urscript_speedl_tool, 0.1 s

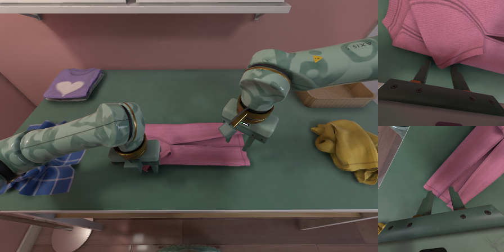R 134 368 234, 0 100 1, -82 -1 57, 39. L -128 433 185, 0 100 1, 100 0 1, 50. Base. Head 0 52. Camera 456, 0 78 62, 100 0 0

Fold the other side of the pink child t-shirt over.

speedl(in_tool([0.000, 0.000, 0.000, 0.00, 0.00, 0.00]), a=5) # right
rq_move(165) # right
speedl(in_tool([0.001, 0.000, 0.028, 0.00, 0.00, 0.00]), a=5) # left
rq_move(140) # left
set_base([0.000, 0.000, 0.00])
set_head([0.00, 0.00])
